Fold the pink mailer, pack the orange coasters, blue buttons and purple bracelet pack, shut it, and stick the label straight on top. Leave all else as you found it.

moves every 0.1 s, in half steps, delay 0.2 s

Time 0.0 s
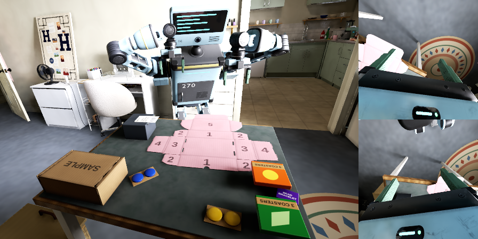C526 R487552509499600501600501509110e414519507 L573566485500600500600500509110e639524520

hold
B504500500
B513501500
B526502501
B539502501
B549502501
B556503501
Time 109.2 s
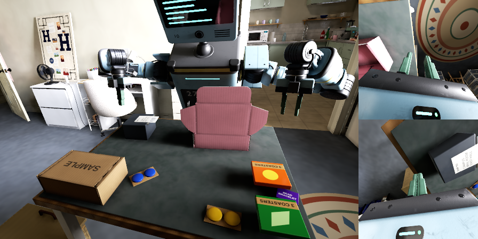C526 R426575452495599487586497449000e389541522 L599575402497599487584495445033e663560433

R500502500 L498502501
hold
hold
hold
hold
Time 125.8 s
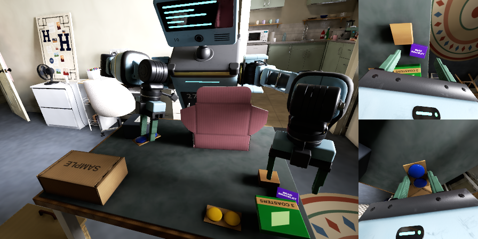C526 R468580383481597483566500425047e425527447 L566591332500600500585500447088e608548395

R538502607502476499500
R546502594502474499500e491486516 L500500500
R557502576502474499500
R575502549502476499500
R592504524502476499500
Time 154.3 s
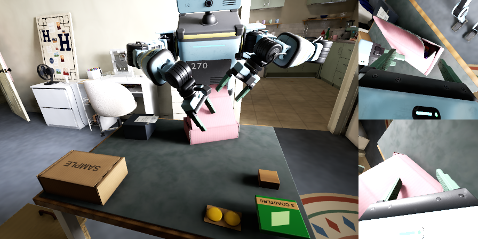C526 R524580405550586509452536420090e452519461 L548561429442580511578552535110e648525456

L486500583465496471500
L474518573463496469497
L461536550461496469500
L446552532461496467496
L436562519461494467500
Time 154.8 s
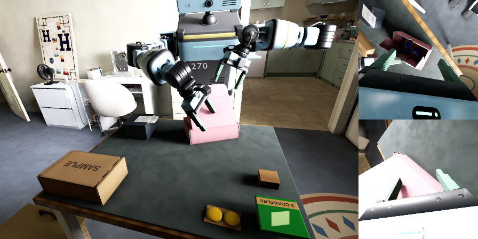C526 R524580405550586509452536420090e452520461 L549556446460591489587542526110e646512455

L433566512459494468500
L433566510459496468500e314504487
L435564510461496467496e315512509
L446562502465496471500e349524520
L461560494471498478500e390532524
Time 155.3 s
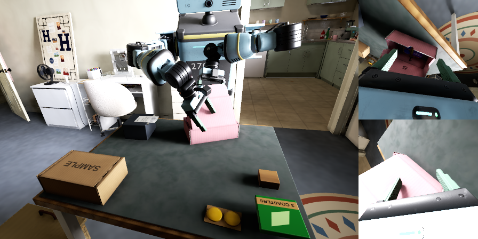C526 R524580405550586509452536420090e452519461 L532573453492586450597519517104e602510444

L483556480480498485500e438530517
L500554472486498490500e469528511
L507554467489500492500e483526507
L506550469491500491500
L503530479
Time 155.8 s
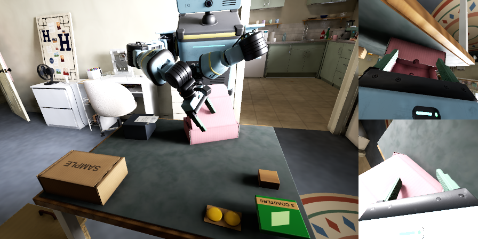C526 R524580405550586509452536420090e452519461 L524588450509572431598504517100e576518449

L501510494
hold
hold
R500502502 L503500492
R502502502498500502500 L506502483
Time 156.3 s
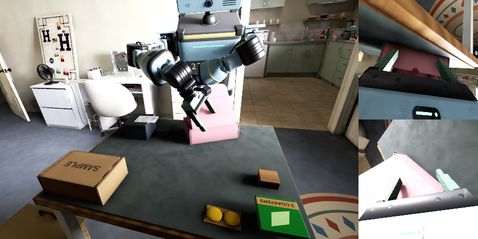C526 R524580405550586509452536420090e452520461 L525597445513567427598500517100e574521449

R503502504 L509502478500502500500
R505500503500502502500 L509502480
R502500498500508500500 L509500478498506500500
R499500490500510500500 L507500479498510500500
R493500483500512500500 L509500476500512500500
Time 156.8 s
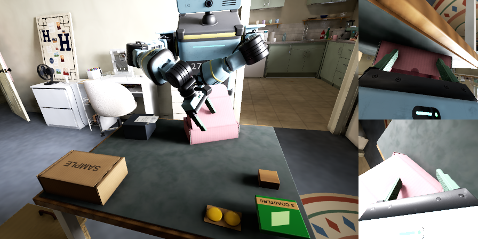C526 R525580405549587508451535420090e452519461 L526597441512567427599500517100e577521448

R493500479500514500500e500490500 L510500474500516500500e523480495
R491502479500516500500 L512500474500516500500
R491500481498516500500 L510500474500516500500
R491500481498516500500 L510500474500516500500
R493500481500516500500 L510500474500516500500
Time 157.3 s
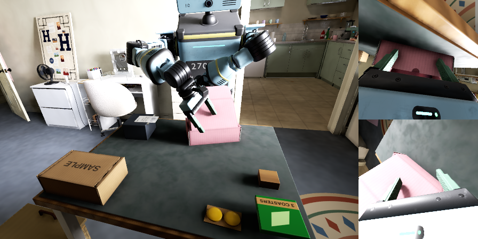C526 R523580401550587502442535427090e452518461 L529597435503567426600500505100e583517446

R493502479500516500500 L510500472500516500500
R493500481500514500500 L510500472498516498500
R493500483500514500500 L510500472498516500500
R493502483500514500500 L508502475500516500500e524486498
R496500488 L506500483
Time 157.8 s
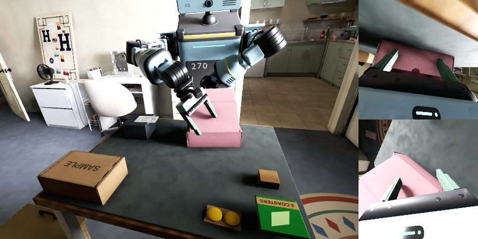C526 R521580396550587494431535436090e452517461 L532597428493567426599500490100e591513445

hold
R500502500
L500502500
hold
R500504502
R501506506 L500500500
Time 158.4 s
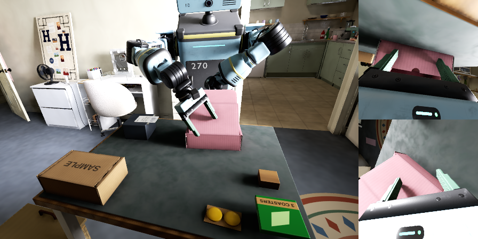C526 R520580393549587491428535441090e452517461 L533597425487567427599500483100e595511444

R501510508
R501510510
R501510510500500502500
R501512510
R499512510
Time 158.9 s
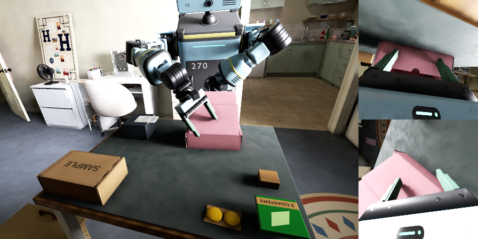C526 R521581395550586491428536441090e451517461 L533597425487567427599500483100e595511444

R499514510
R501514510
R501514510
hold
R501506504
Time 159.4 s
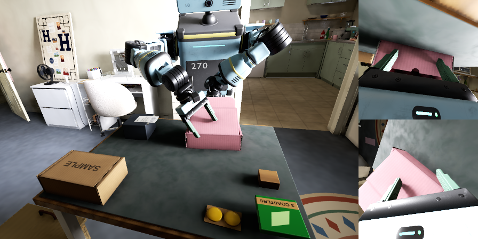C526 R521583397549587491427535441090e450518462 L533597425487567427599500483100e595511444

hold
hold
L507492535
R501504504 L512482569e492494501
R499510506 L514476581502500502500e490490501
R497518508 L513470575505500503505e496486501
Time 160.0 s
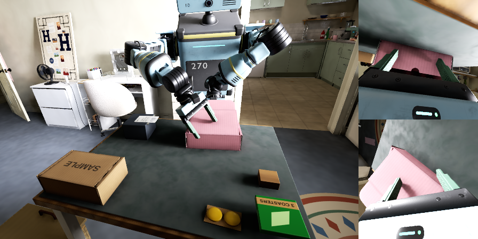C526 R521585398549587491427535441090e449518462 L533596428487567427599500483100e595511444

R497522508 L514452557513498508500e526472500
R497522507 L513434534524494515506e561450501
R497518505 L510426515535492519500e588442507
R497518505 L506428501542494522500e607450513
R498514502 L498442488542494524500
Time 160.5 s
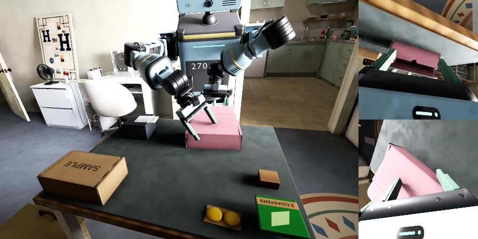C526 R521588399549586491427536441090e449520462 L537585445484573434599508485110e600504445

R498516502 L495462481542492526500
L492474473542492526500
L490484473544494524500
L490484473542494524500e548520511
L490484471542492526500e542522510
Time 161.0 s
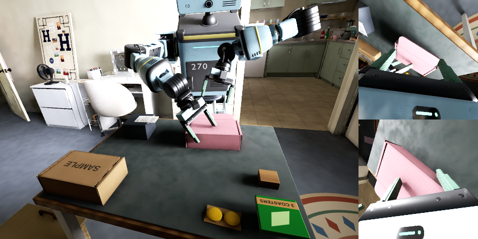C526 R521591400549587491427536441090e448521462 L537571442469588464594534501110e626499449

L490484471542492526500
L490488473540492524500
L488500475533494521500
L487516480529496518500
L487530484524496513500
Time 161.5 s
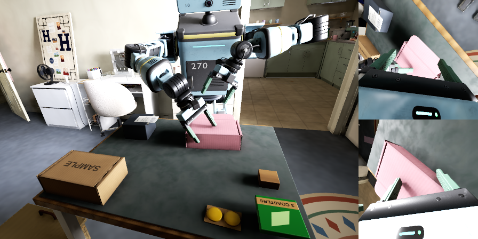C526 R521591400549587492427536441090e449521462 L534567435449586496583550524110e636506451

L488538486518496510500
L493526491509498507500
L498510498
hold
hold
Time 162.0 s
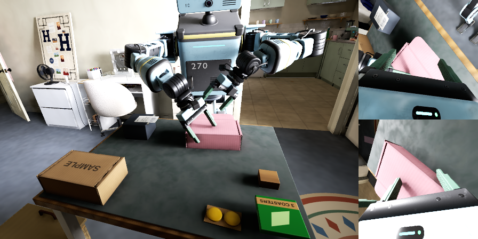C526 R521591400549587492427536441090e449521462 L531573430439579511576554537110e636518450

L497524490
L493546483502498498500
L493554483e483522494
L496548484
L496546486
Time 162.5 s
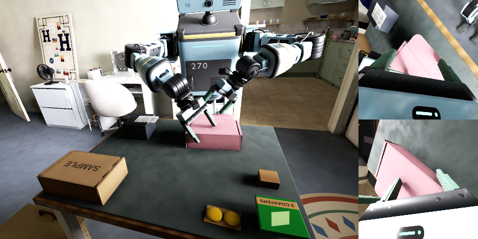C526 R521591400549587492427536441090e449521462 L531578429440579511576553538110e634521449

L497544492
L502536500
L505528507
L503522506
R498506500500502502497 L500518500
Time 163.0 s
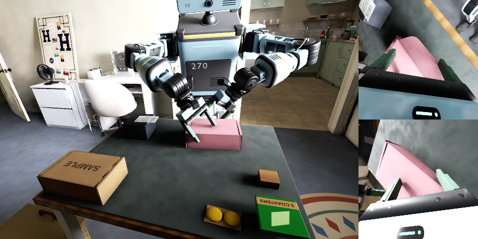C526 R521590400550586491427536441090e449521462 L530589428440579512576552539110e632527449

R497496496508518501500 L500510498
R496486488520536499493
R501486480530552496500 L499500496
R504494473535562493492
R504504469537564493500
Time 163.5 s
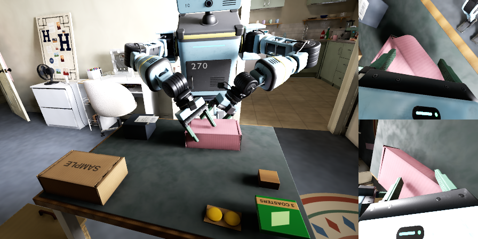C526 R520589398549587491421540454083e449520462 L530592429440579511576552538110e632528449

R506512473535560493500 L497498496
R506526485521540495500 L499498496
R504538497510520497500 L499494496
R503530504506508499500 L499488494498500502500
R503522504 L497478490499500506500
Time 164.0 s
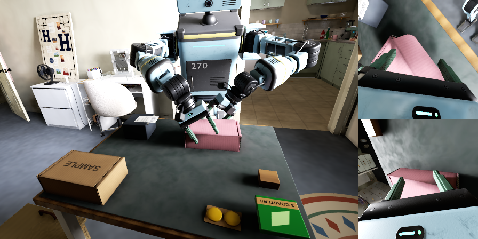C526 R520591391549587491414549510075e456521460 L531592429440579511576552539110e632528449

L498474486499500508500
L497470482499502508500
L497468480499502506500e500490498
L497468476e497484496
L497470476
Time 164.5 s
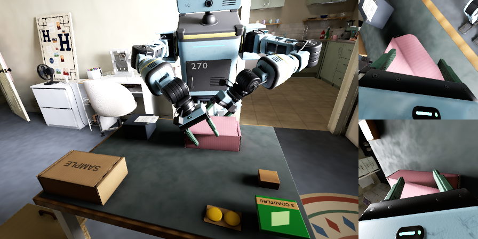C526 R520593391550586491415551514075e457523460 L530588427437577511574555539110e634528450

L497470476
L497470476
L497472476
L497478476498500498500
L497484476497500496500
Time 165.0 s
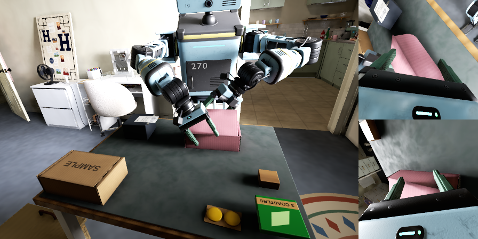C526 R520593391551586490416552514076e456523460 L529580422436576511573556539110e633525449

L497492476497500494500
L495498479497500490500
L494506487495502482500
L493510495494502473500
L492512499493500469500e448458487
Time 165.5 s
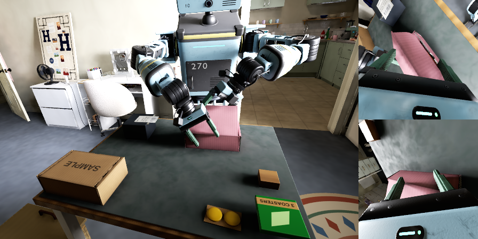C526 R521593391551586490416552515076e456523460 L528577417440579510576553539110e628522447

L492514501493500467500e444458490
L494518503493502467500e442464492
L494516503495502468500
L494514501496502470500
L496514503494502471500
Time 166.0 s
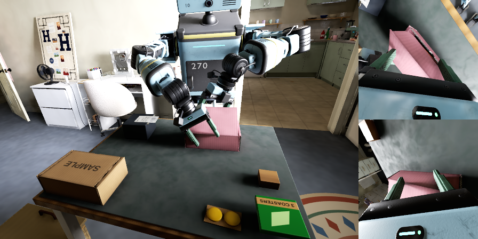C526 R521593391551586490416551515076e456523460 L527580418462592506587533536110e616513445

L499514504494502471500
L499510508496500472500
L501492520497500480500
R499510504 L505476536498502488500
R497476496 L508476541499500494500
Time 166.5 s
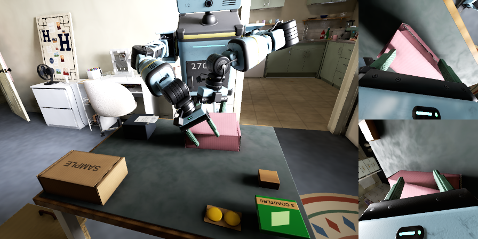C526 R521593391551586490416552515076e456523460 L526583419487599502593511535110e602508444

R497434490 L508492543
R498402488 L505510532e504490501
R499406494e498442502 L502528516
R500444498e500462502 L501538506
R500482500 L500540502
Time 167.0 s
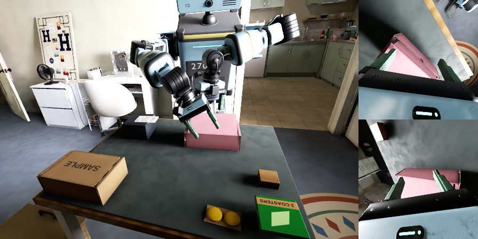C526 R520581390549587491414550515075e456516460 L528580429493600501593506535110e603503445

L500534500
L500526500
L500516500500500498500
hold
hold
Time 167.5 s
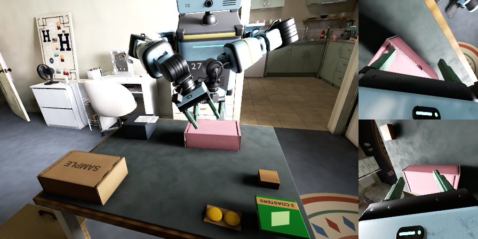C526 R520574389548587491414549515075e456511460 L528589429493600501593506535110e602507444

R500502498
R498500502497498496486 L502498500502502498496
R489488524489492479500 L507468495500506498500
R479474548480488462477 L514434488498510498473
R471466561475486453500 L538428472495526497500
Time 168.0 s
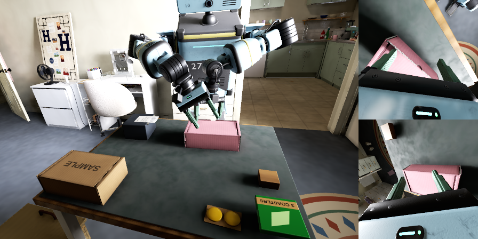C526 R521574390549586491415550514070e456512460 L528589429493600501594506534106e602507444

R471466565471486452493 L568446454491544493461e554468508
R474472558465492457500 L586460441487552494500e562476509
R475478550462498461500 L588462437487556494462e566480510
R476490546457506466500 L588462437487558492500e565486513
R479496539453516470500 L584460439487558492461e561488515
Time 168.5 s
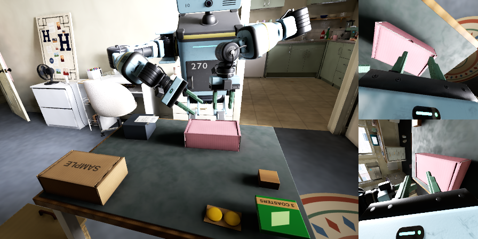C526 R514565406582553478443581486040e425522476 L544573418496600494600504500046e614499446

R482498531456520476500 L577466444487552494500e557492516
R486504526463518481500e475568564 L568474452489544494500e547496515
R487502522465518483500e487572561 L558474457491538495500e539496515
R487504520469518484500e497582561 L537484474495524497500
R486504518474520486500e507588564
